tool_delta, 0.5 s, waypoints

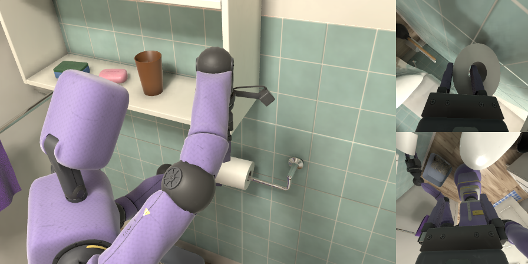R 7 503 619, 0 100 0, 31 0 -95, 68. L 7 889 924, 89 38 25, 22 -84 50, 33. Camera 1542, -4 60 80, 100 7 0

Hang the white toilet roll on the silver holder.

R500500500500500500500 L475499528500498501467
